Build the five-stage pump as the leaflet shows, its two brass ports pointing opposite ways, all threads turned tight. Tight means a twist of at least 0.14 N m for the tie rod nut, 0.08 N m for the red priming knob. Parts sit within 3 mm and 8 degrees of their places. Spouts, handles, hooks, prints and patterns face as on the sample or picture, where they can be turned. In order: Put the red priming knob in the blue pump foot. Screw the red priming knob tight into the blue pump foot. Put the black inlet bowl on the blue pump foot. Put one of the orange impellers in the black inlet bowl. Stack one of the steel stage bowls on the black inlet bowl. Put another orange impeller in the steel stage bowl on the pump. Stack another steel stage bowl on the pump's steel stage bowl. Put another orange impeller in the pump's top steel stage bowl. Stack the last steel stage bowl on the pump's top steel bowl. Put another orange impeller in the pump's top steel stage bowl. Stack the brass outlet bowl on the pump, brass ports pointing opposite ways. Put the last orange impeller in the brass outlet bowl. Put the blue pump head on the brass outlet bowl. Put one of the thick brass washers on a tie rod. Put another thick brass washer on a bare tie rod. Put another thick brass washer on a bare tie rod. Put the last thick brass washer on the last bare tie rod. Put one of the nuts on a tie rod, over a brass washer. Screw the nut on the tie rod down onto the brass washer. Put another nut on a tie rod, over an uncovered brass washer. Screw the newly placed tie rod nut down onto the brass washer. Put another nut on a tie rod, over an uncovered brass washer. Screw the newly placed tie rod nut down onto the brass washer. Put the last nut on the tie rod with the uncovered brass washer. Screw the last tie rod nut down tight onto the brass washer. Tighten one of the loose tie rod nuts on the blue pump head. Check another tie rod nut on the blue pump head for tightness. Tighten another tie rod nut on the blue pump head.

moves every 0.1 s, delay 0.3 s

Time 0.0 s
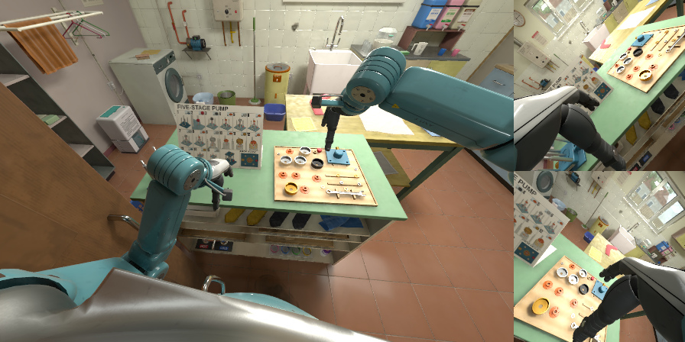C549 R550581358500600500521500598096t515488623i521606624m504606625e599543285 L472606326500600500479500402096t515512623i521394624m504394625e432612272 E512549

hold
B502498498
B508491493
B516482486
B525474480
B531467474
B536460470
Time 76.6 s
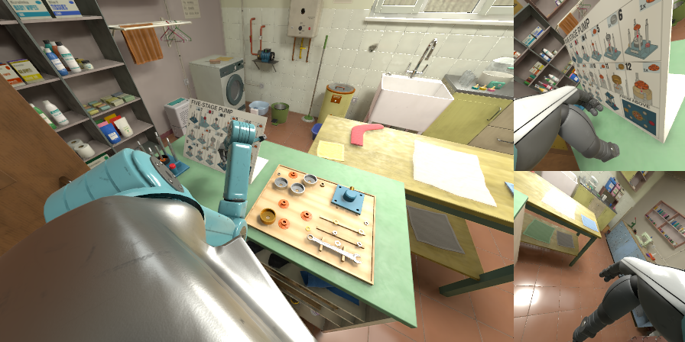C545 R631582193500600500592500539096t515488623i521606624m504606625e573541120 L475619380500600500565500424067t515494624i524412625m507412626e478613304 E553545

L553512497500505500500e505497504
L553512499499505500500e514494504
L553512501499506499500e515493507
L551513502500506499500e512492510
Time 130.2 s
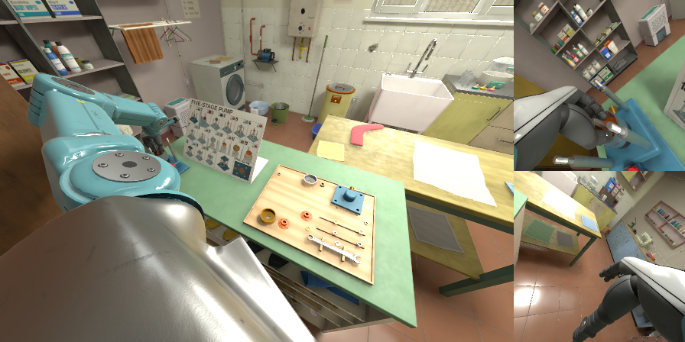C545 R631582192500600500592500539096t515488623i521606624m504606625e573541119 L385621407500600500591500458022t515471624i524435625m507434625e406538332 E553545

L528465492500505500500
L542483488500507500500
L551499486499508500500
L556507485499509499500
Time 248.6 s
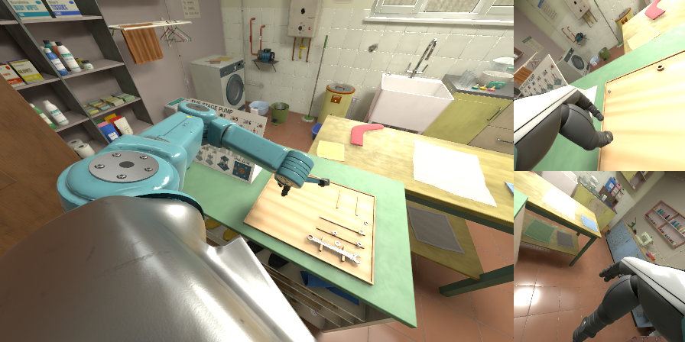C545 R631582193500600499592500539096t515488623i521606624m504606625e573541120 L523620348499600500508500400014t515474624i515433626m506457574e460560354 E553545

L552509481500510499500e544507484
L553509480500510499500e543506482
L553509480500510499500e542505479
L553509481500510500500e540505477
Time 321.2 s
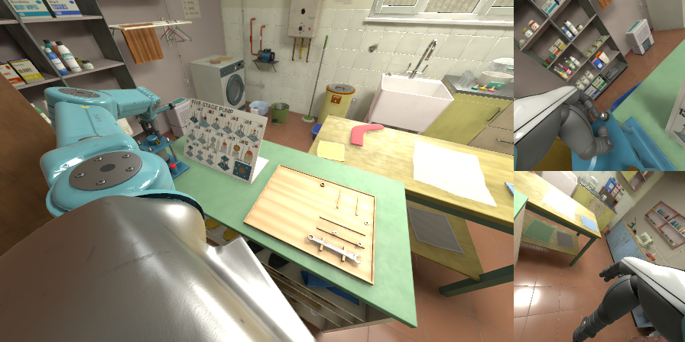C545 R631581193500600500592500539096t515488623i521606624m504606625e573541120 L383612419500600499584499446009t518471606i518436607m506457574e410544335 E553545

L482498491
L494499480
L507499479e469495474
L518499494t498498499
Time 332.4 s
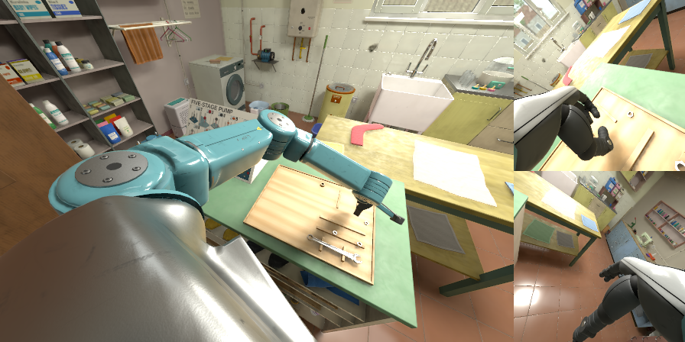C545 R631581192500600499592500539096t515488623i521606624m504606625e573541120 L591634336499600500431499428011t518471606i518435608m506457574e508560338 E553545

L500506501
hold
hold
hold
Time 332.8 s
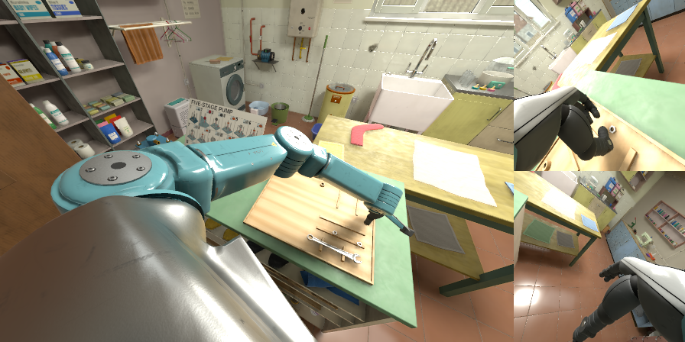C545 R631581193500600500592500539096t515488623i521606624m504606625e573541120 L599641333500600499426499433011t518471606i518435608m506457574e514564330 E553545

hold
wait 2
L500510500
L500519499501501500500
L500521498
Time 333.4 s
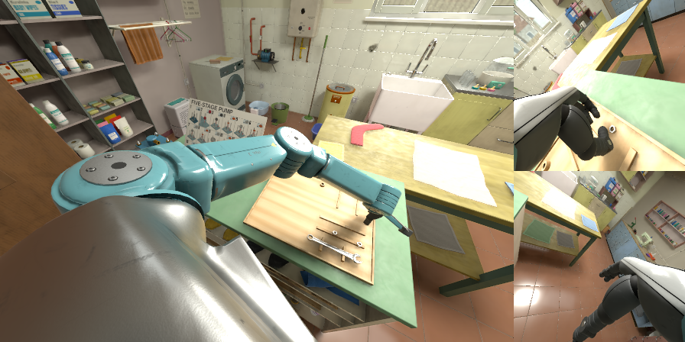C545 R631581193500600500592500539096t515488623i521606624m504606625e573541120 L599641333500600500426500433011t518471606i518435608m506457574e514565330 E553545

L500517499500501500500
L500510500
L500504500
hold
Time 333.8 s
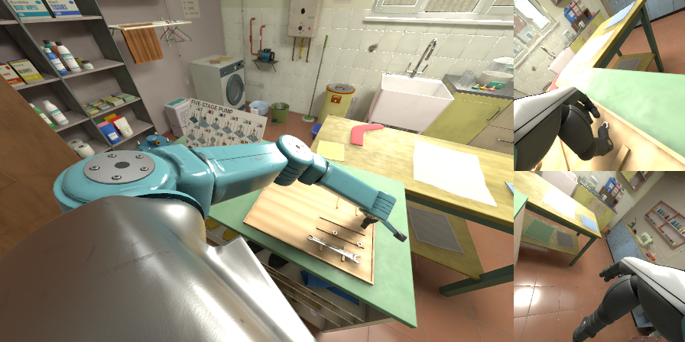C545 R631581192500600500592500539096t515488623i521606624m504606625e573541120 L599648333500600500425500434011t518471606i518435608m506457574e515568328 E553545

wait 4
Lt500495500i500505500
hold
Li500505500
Li501505500
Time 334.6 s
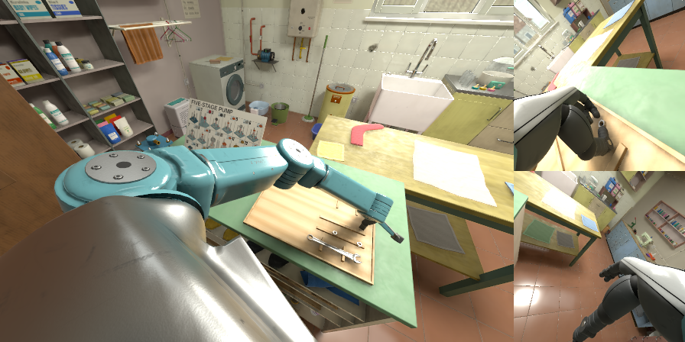C545 R631581193500600500592500539096t515488623i521606624m504606625e573541120 L599650332500600500425500434011t518471606i518435608m506457574e515570327 E553545

Lt500499500i501505500
Lt500499500i501505500
Lt500498500i500505500
Lt500500499i500502499
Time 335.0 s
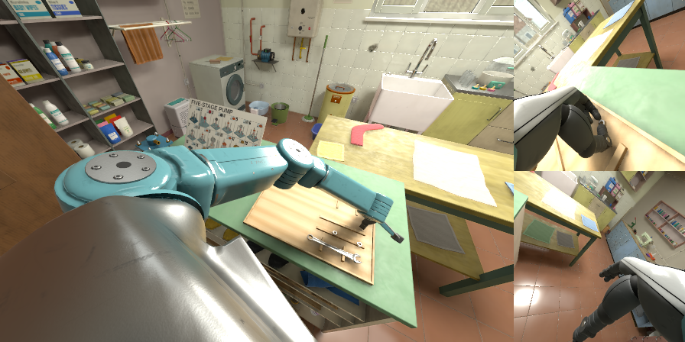C545 R631581193500600500592500539096t515488623i521606624m504606625e573541120 L599650332500600500425500434003t518467607i518440608m506457574e515570327 E553545

Lt501497497i501503497m500500498
Lt501495496i501505496m500500497
Lm500500497
Lt500494498i501507497m500500497
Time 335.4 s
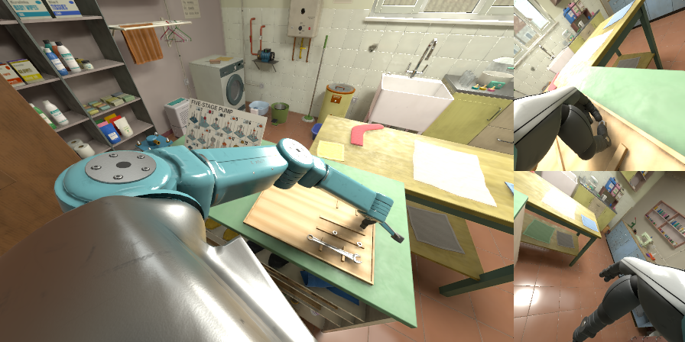C545 R631581193500600500592500539096t515488623i521606624m504606625e573541120 L599650333500600500425500434002t517467607i518443609m506457574e515570327 E553545

Lm500500497
Lt500494497m500500497
hold
L500494500m500500497
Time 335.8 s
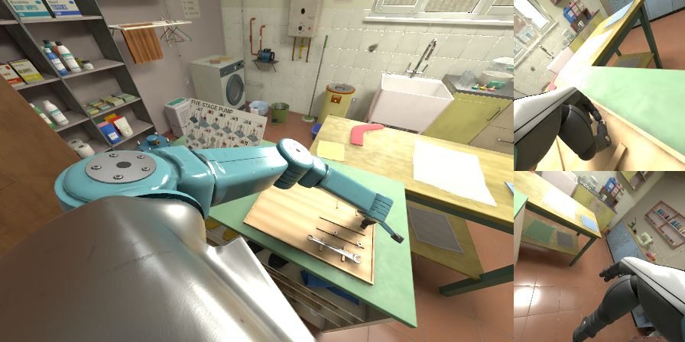C545 R631581193500600500592500539096t515488623i521606624m504606625e573541120 L599650332500600500425500434002t518466606i518443608m507457571e515570327 E553545

L500482500
L494470502500499500500e493480518
L484461505500497500500m500500497e486473526
L471464510500493500500
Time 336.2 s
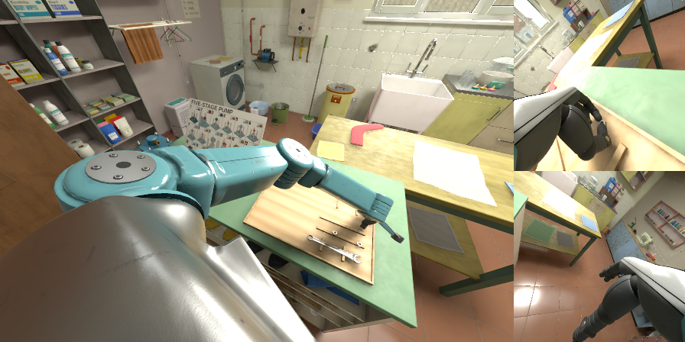C545 R631581193500600500592500539096t515488623i521606624m504606625e573541120 L599649332500600500425500434001t518466607i519443609m507457568e515570327 E553545

L457476514500490500500
L448487516500489501500m500499499
L445492517499488501500e460491527
L445492518499488501500e460490523
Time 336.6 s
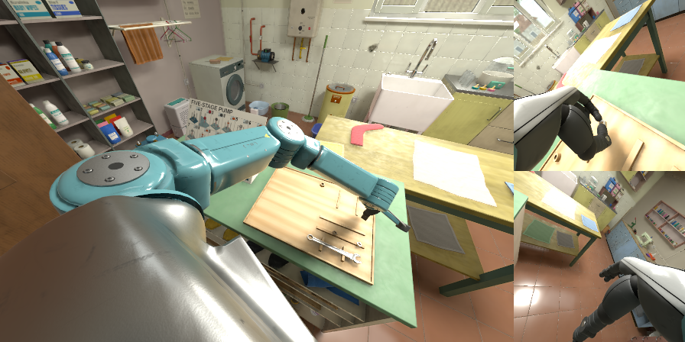C545 R631582193500600500592500539096t515488623i521606624m504606625e573541120 L593635335500600500428501430002t518466607i519443609m507456564e509560337 E553545

L445492518500488501500e458492520
L445492517500488500500e457493516
L445493517500488501500e457494513
L446492518500488501500e456494510
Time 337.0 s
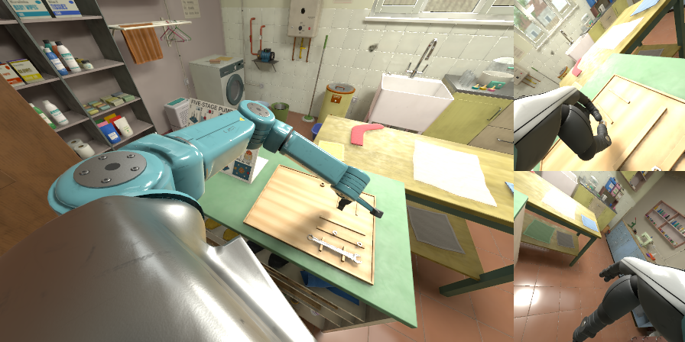C545 R631581192500600500592500539096t515488623i521606624m504606625e573541120 L570630341500600500441500420002t518466607i519443609m507456563e492556349 E553545

L445493517500488501500e453493508
L445492517500488500500e453492504
L446492517500488501500
L446492517500488501500
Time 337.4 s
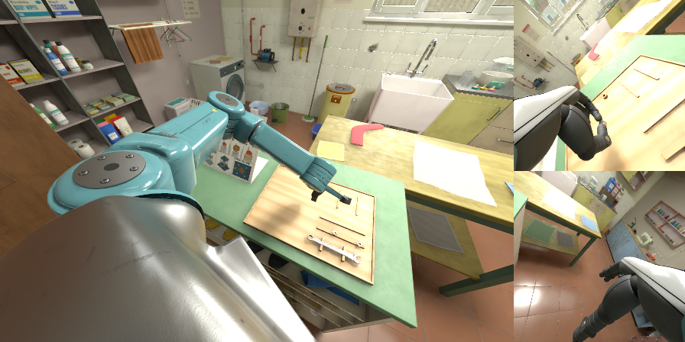C545 R631581192500600500592500539096t515488623i521606624m504606625e573541120 L547626349500600500456500410002t518466607i519443609m507456563e473553355 E553545

L446493517500488501500
L446493517500488500500
L446492517500488500500
L446491517500488501500
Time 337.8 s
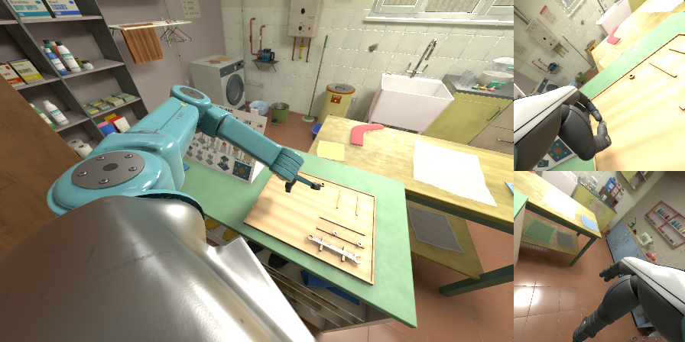C545 R631581193500600500592500539096t515488623i521606624m504606625e573541120 L524623356500600500472500404002t518466607i519443609m507456563e452550355 E553545

L446492517500488501500
L446492517499488500500
L446492517500488500500
L446492517500488501500e460493469
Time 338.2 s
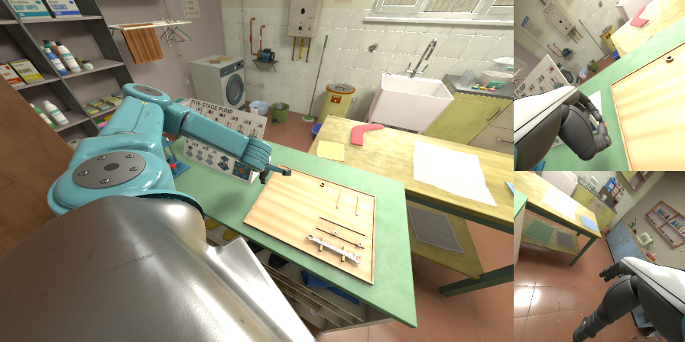C545 R631581192500600500592500539096t515488623i521606624m504606625e573541120 L501620363500600500489500401002t518466607i519443609m507456563e430547349 E553545

L446492517500488501500e462497466
L447492517500488500500e467496465
L446492517500488500500e472495466
L446492517500488501500
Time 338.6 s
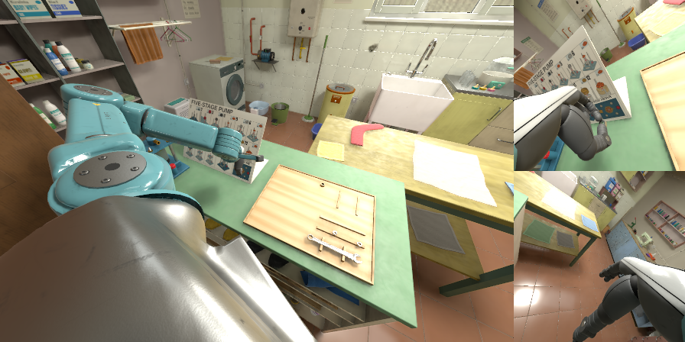C545 R631581192500600500592500539096t515488623i521606624m504606625e573541120 L478616370500600500507500400002t518466607i519443609m507456563e411543337 E553545

L446491517500488500500
L446491517500488500500
L446492517501488501500
L446492517501488501500e491498481
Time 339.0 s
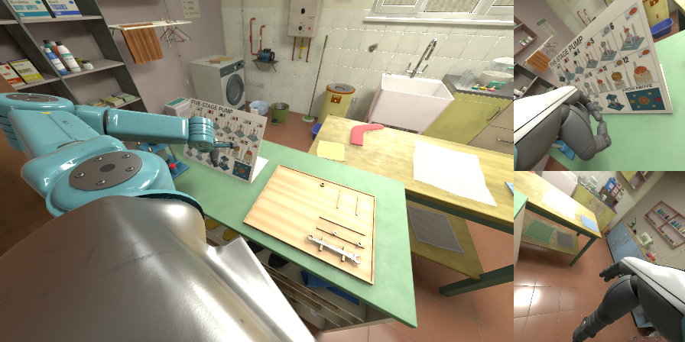C545 R631581192500600500592500539096t515488623i521606624m504606625e573541120 L455613377500600500524500403002t518466607i519443609m507456563e398542322 E553545

L446492517500489500500e492500482
L446492517500489500500e494499486
L446492517500488500500e496498490
L447491517500488501500e499498497
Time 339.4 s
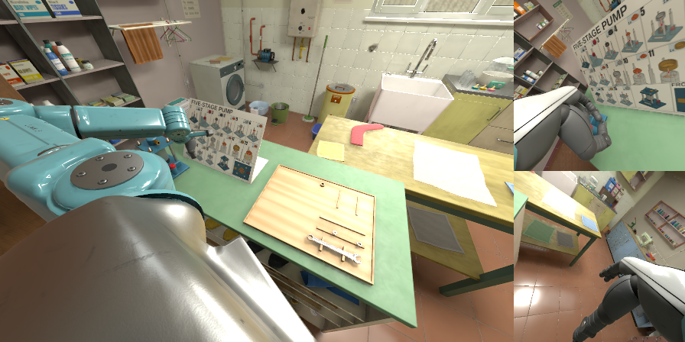C545 R631581193500600500592500539096t515488623i521606624m504606625e573541120 L432609385500600500541500409002t518466607i519443609m507456563e393540312 E553545

L446492517501488501500e500500500
L446492517501488501500e501500502
L446492517500488500500e502502505
L447491517500488500500
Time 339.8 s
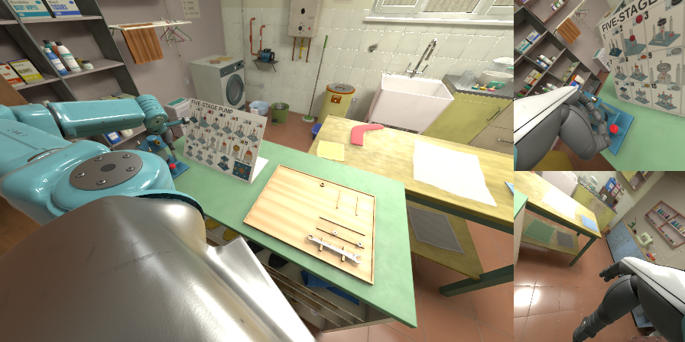C545 R631581193500600500592500539096t515488623i521606624m504606625e573541120 L409606392500600499556499417002t518466607i519443609m507456563e391539308 E553545

L446491517501488501500
L452496515501490501500
L462504512500492501500
L476511508500494501500
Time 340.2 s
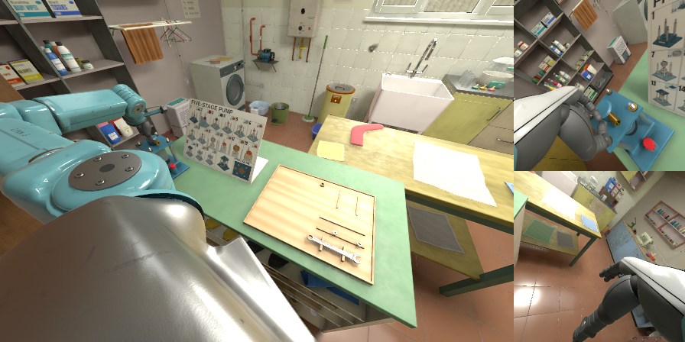C545 R631582193500600500592500539096t515488623i521606624m504606625e573541120 L386602399501600499570499428002t518466607i519443609m507456563e392540310 E553545

L490513504
L498511501
L500506500
L500502500500500500500
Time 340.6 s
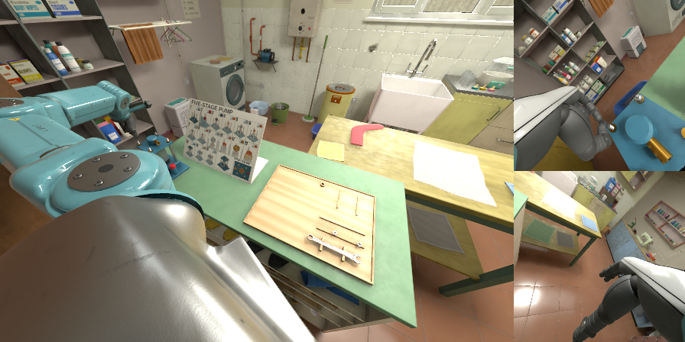C545 R631582193500600500592500539096t515488623i521606624m504606625e573541120 L370603404500600499578499437002t518466607i519443609m507456563e395541317 E553545

hold
hold
hold
hold
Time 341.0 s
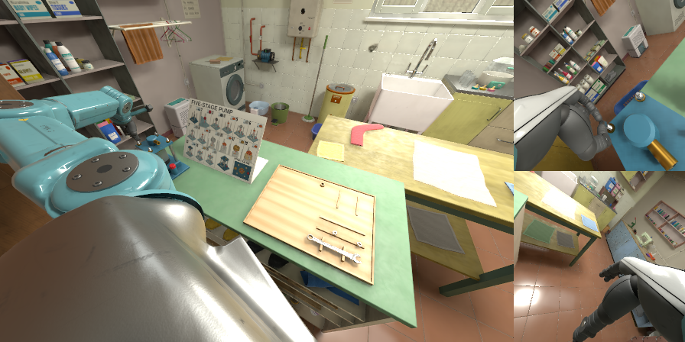C545 R631582193500600500592500539096t515488623i521606624m504606625e573541120 L369606404500600500578500438002t518466607i519443609m507456563e396542318 E553545

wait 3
L500502500
L499505501
L499505501
L500504501
hold
hold
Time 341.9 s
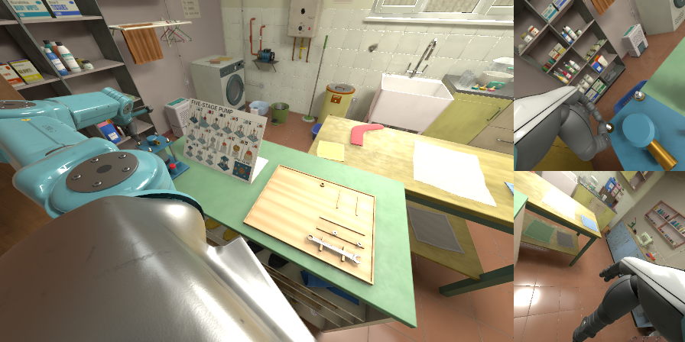C545 R631582193500600500592500539096t515488623i521606624m504606625e573541120 L369608405500600500578500438002t518466607i519443609m507456563e396543318 E553545

hold
hold
hold
hold
hold
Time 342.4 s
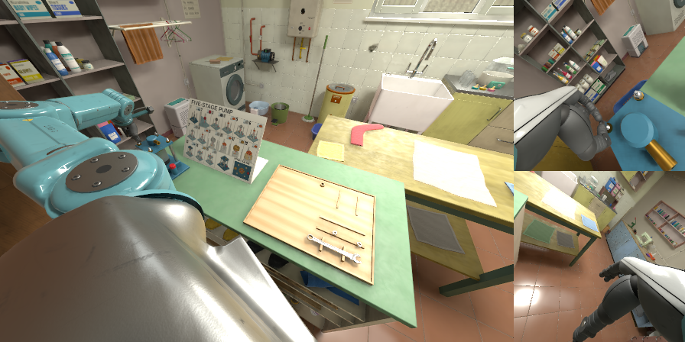C545 R631582193500600500592500539096t515488623i521606624m504606625e573541120 L369608405500600500578500438002t518466607i519443609m507456563e396543318 E553545

L500500499
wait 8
L500503500
L500505500
L500506500
L500505500
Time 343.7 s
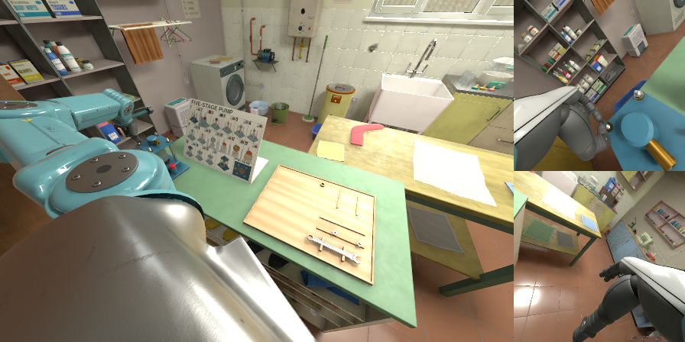C545 R631582193500600500592500539096t515488623i521606624m504606625e573541120 L369608404500600500578500438002t518466607i519443609m507456563e396543318 E553545

hold
hold
hold
Lt500497499i501504498
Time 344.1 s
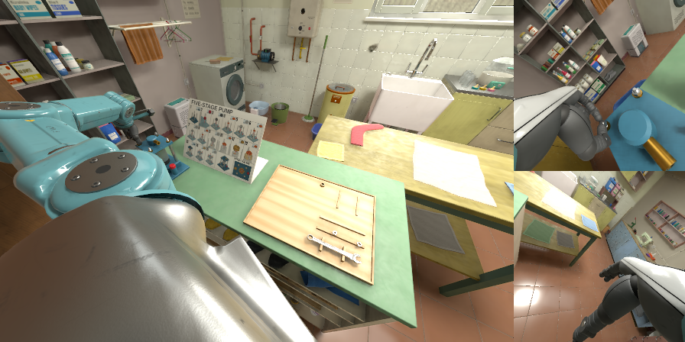C545 R631582193500600500592500539096t515488623i521606624m504606625e573541120 L369610404500600500578500438002t518466607i519443608m507456563e396543318 E553545

Lt500499500i500501500
Lt500501500i500499500
Lt500502500i500498500
L500501500t500503500i500497500
Lt500504500i499495500m500500501
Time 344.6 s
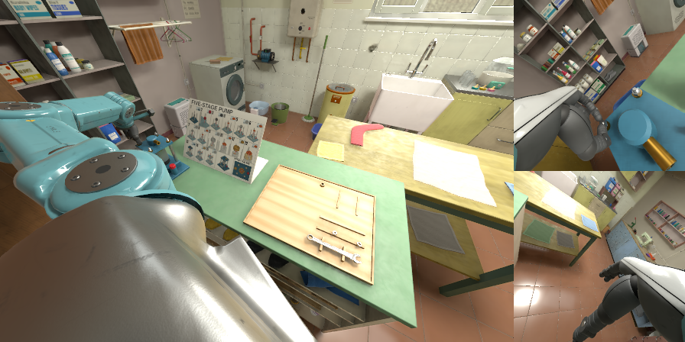C545 R631582193500600500592500539096t515488623i521606624m504606625e573541120 L369610404500600500578500438002t518467607i519443609m507456563e396543318 E553545

Lt500504500i499493500m500501505
Lt500501500m500500506
Lm500500506
Li500500499m500500506
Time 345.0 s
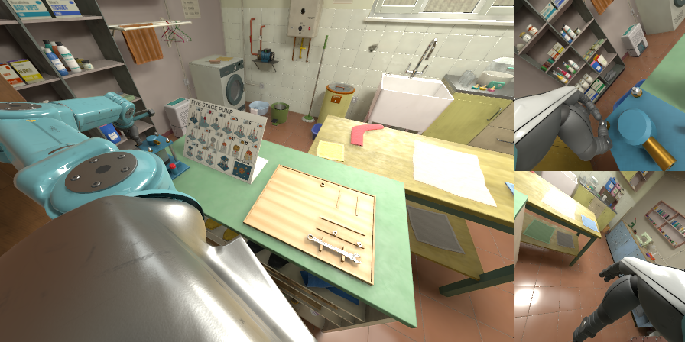C545 R631582193500600500592500539096t515488623i521606624m504606625e573541120 L369611404500600500578500438008t518470607i518439608m507456564e396543318 E553545

Lm500501505
hold
hold
L503503492
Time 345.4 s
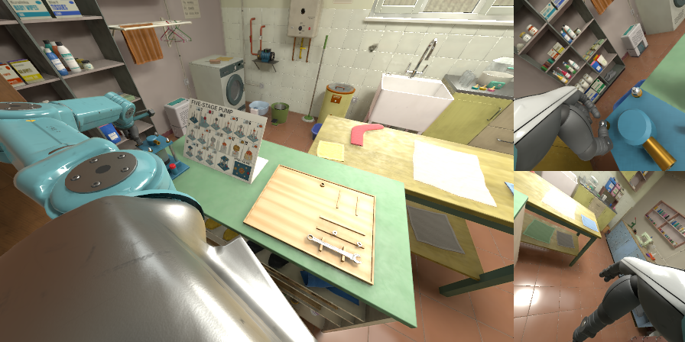C545 R631582193500600500592500539096t515488623i521606624m504606625e573541120 L369611404500600500578500438010t518471607i518435608m507456571e396543318 E553545

L506505486
L510504496
L512502511i500501500
L503501521
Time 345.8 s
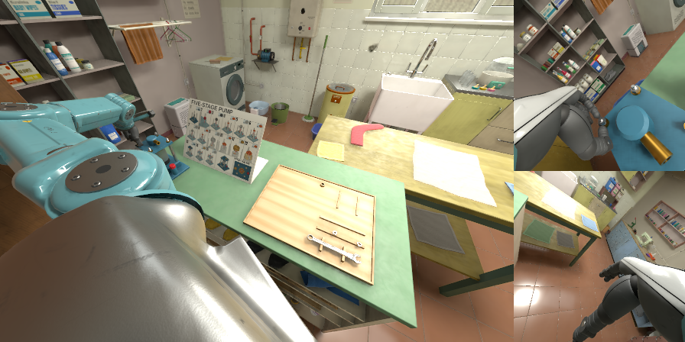C545 R631582193500600500592500539096t515488623i521606624m504606625e573541119 L370611402500600500578500438009t518471607i518435608m507457574e395543317 E553545

L490500519i501504499
L480499503i500502499
L483500488
L497500479
